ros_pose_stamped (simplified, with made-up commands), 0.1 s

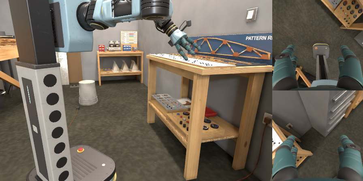R 379 -539 948, 15 -70 -70, -99 -10 -11, 112, tips 19 -66 131, 19 66 131, -19 66 131, -19 -66 131. L 563 90 1152, 0 0 -100, 0 -100 0, 112, tips 19 66 131, 19 -66 131, -19 -66 131, -19 66 131. Base. Camera -438 -828 998, 76 59 -28, 61 -79 0
right_pose: {position: {x: 0.3795, y: -0.5389, z: 0.9476}, orientation: {x: 0.669, y: -0.634, z: 0.321, w: 0.219}}
right_gripper: {position: 0.1117}
right_thumb: {thumb_x: 0.0186, thumb_y: -0.0660, thumb_z: 0.1311}
right_index: {index_x: 0.0186, index_y: 0.0660, index_z: 0.1311}
right_middle: {middle_x: -0.0186, middle_y: 0.0659, middle_z: 0.1311}
right_ring: {ring_x: -0.0186, ring_y: -0.0658, ring_z: 0.1312}
left_pose: {position: {x: 0.5630, y: 0.0897, z: 1.1522}, orientation: {x: -1.000, y: -0.001, z: 0.000, w: 0.001}}
left_gripper: {position: 0.1117}
left_thumb: {thumb_x: 0.0186, thumb_y: 0.0661, thumb_z: 0.1310}
left_index: {index_x: 0.0186, index_y: -0.0661, index_z: 0.1310}
left_middle: {middle_x: -0.0186, middle_y: -0.0661, middle_z: 0.1310}
left_ring: {ring_x: -0.0186, ring_y: 0.0661, ring_z: 0.1310}
base: {forward: 0.0000, left: 0.0000, turn_left: 0.000}

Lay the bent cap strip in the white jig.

right_pose: {position: {x: 0.3975, y: -0.5258, z: 0.9483}, orientation: {x: 0.722, y: -0.543, z: 0.350, w: 0.249}}
right_thumb: {thumb_x: 0.0186, thumb_y: -0.0658, thumb_z: 0.1312}
right_index: {index_x: 0.0186, index_y: 0.0657, index_z: 0.1312}
right_middle: {middle_x: -0.0186, middle_y: 0.0657, middle_z: 0.1312}
right_ring: {ring_x: -0.0186, ring_y: -0.0657, ring_z: 0.1312}
left_pose: {position: {x: 0.5630, y: 0.0897, z: 1.1521}, orientation: {x: -1.000, y: 0.000, z: 0.000, w: 0.000}}
